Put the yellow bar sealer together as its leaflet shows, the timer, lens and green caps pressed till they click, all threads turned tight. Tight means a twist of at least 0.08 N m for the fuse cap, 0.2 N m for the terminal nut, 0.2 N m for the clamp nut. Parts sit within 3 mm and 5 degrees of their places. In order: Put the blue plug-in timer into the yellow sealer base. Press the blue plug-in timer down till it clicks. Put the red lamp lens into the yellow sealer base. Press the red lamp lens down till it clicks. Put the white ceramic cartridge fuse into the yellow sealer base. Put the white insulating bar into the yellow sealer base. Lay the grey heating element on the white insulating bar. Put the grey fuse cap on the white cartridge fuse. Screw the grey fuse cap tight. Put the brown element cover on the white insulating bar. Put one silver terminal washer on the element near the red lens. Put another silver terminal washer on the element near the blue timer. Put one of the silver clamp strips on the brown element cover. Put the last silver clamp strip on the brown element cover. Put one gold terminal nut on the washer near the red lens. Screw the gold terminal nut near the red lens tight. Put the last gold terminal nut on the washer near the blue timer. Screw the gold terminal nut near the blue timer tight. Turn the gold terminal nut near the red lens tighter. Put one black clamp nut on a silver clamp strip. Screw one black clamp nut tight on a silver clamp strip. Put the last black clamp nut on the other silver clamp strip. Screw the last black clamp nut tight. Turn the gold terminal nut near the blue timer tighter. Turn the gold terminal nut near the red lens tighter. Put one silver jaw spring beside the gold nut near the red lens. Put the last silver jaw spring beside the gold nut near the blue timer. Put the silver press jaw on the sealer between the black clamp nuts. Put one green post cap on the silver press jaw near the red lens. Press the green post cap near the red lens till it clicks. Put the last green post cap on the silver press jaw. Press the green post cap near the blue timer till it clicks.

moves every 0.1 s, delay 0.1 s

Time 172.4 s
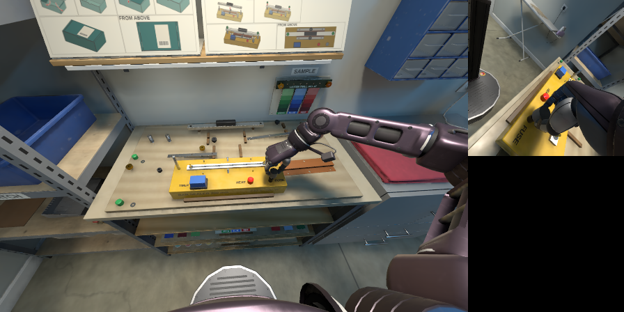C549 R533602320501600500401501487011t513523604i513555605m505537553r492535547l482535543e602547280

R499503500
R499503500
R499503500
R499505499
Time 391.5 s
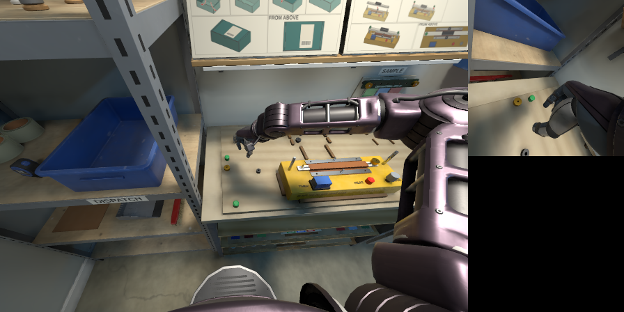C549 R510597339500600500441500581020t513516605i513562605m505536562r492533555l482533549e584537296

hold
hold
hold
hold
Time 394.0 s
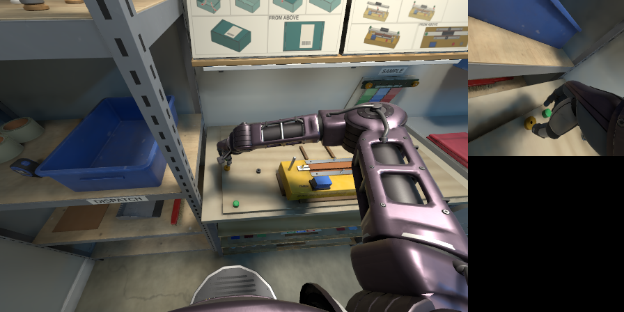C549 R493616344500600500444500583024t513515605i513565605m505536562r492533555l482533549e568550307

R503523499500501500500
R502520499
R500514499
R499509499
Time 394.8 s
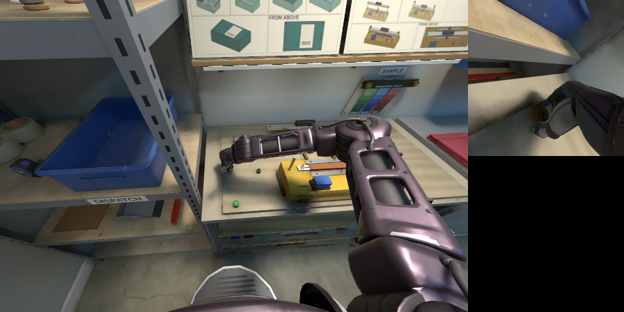C549 R494626344500600500445500584024t513515605i513565605m505536562r492533555l482533549e567556307

Rt500507500i500495500
R498500499500499500500
Rt500507500i500495500
Rt500506500i500495500
Rt500505500i500495500
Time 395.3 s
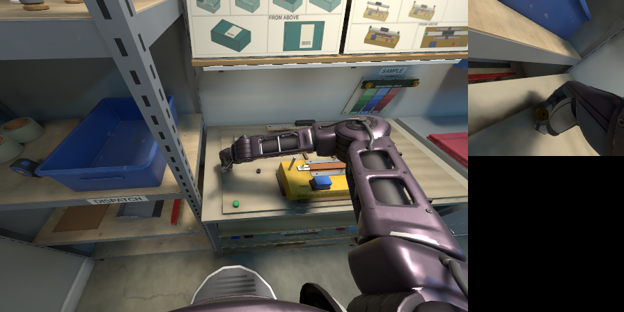C549 R494626344500600500444500583014t513522605i513560605m505536562r492533555l482533549e567556307

Rt500505500i500495500
Rt500502499i500498499
Rt500506498i500494498m500500499
Rt501511496i501490497m501500497r500500498l501500498
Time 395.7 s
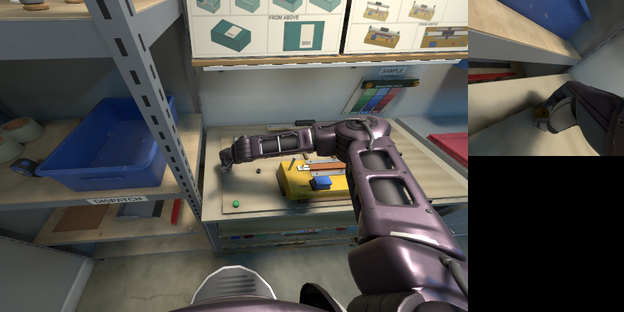C549 R494626344500600500444500583010t513524605i513557605m505536562r492533555l482533549e567556307

Rt501512497i501489498
Rt501511497m500500497r500500497
Rm500500497l500500498
Ri502489497r500500498
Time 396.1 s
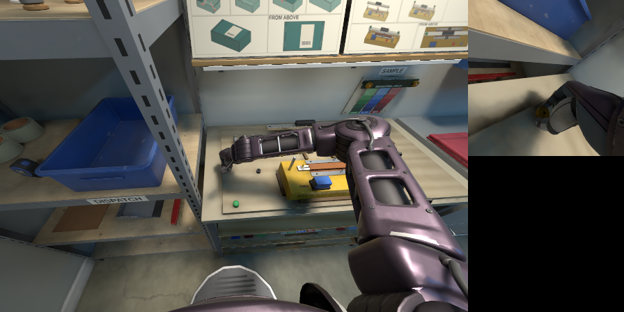C549 R494626344500600500444500583009t513526604i513557606m505536559r492533553l483533547e567556307

R499497499m500500497r500500498l500500498
R499494499
R500490499m500500497r500500498l500501498
R500486499
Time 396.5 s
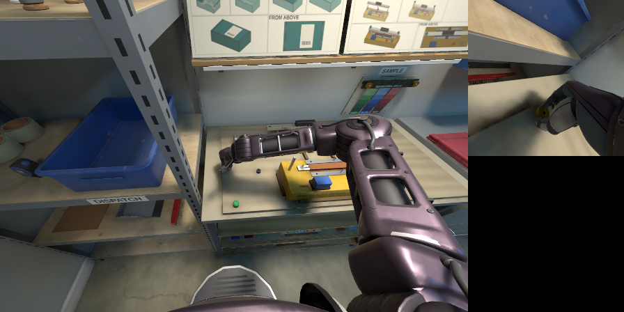C549 R494624343500600500444500583009t513525604i513557605m505536555r492533550l482534545e568555307

R503478499m500500498r500500498l500501498
R508470498500498500500
R520467495500496500500e521472490
R534468493500493500500m500501499r499501499l500501499
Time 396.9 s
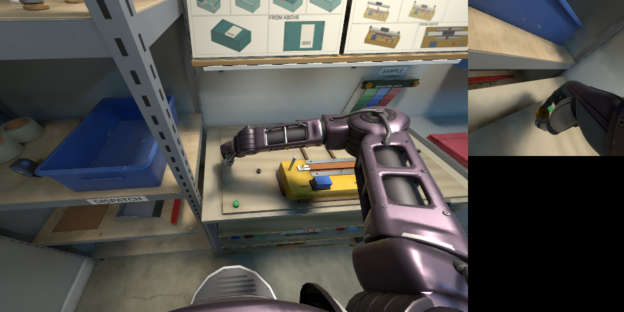C549 R498614343500600500442500582009t513525604i513557605m505536554r492533549l482535543e573547304

R545471491500492500500
R550473490500491500500
R550474490500490499500
R550475490500490499500t501510497r500501499
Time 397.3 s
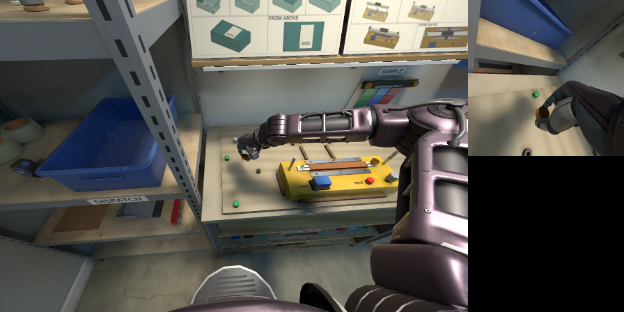C549 R516604339500600500433500574009t513525604i513557605m505537553r491534548l482535543e589540293

R551474491500490500500
R551475490500491500500
R551476491500491499500e530502461
R552480490499490499500e526505462
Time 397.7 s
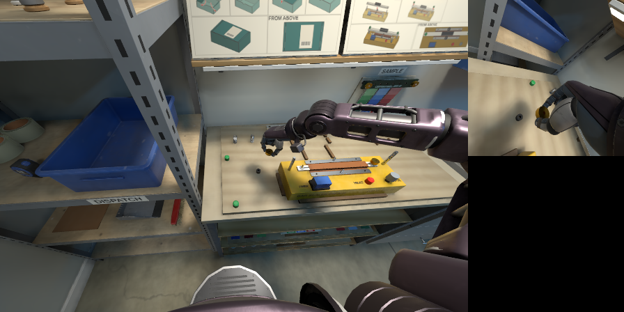C549 R537594336500600501424499565010t513525604i513557605m505537553r491535547l482535543e603539277

R552486491499490499500e522509465
R553493491499490500500e520513466
R545505492500491499500
R532519494500494499500
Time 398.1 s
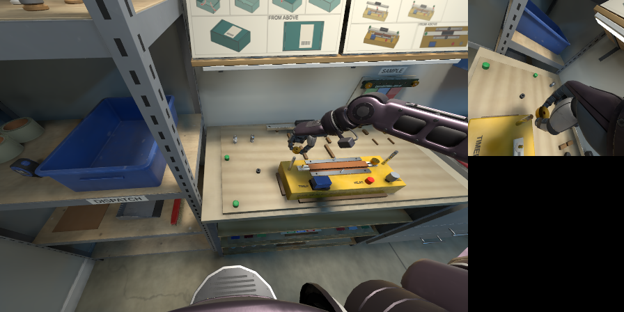C549 R557591332500600501416499555010t513525604i513557605m505537553r491535547l482535543e611543264

R517528497499497499500
R507530499
R502523500500499500500
R500512499
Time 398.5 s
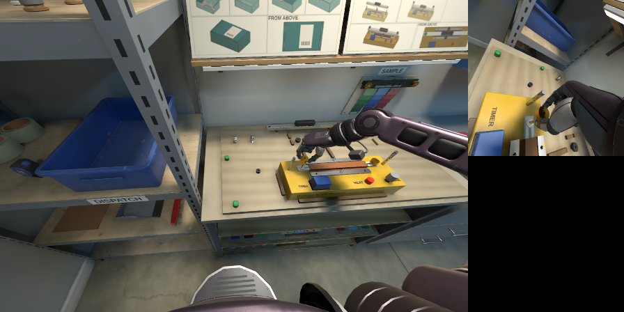C549 R562602331500600500415500552010t513525604i513557605m505537553r491535547l482535543e611547263

hold
hold
hold
hold
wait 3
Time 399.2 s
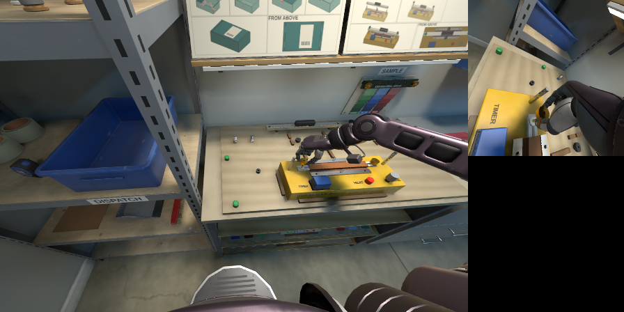C549 R562602331500600500414500552010t513525604i513557605m505537553r491535547l482535543e612547263

hold
R499501500
R501503500500500499500
R502504500
R502504500
R502504500
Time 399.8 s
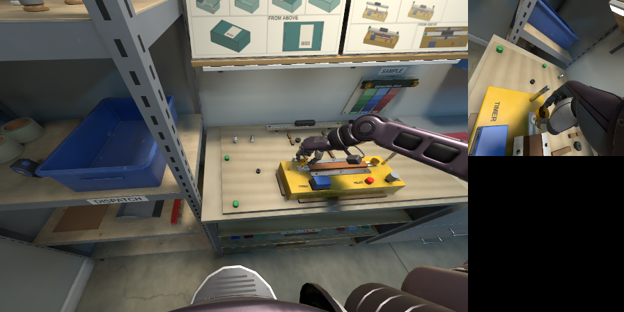C549 R563604331501600500414500552010t513525604i513557605m505537553r491535547l482535543e611547263

R501504500
R500504500
R499503499
R499503499
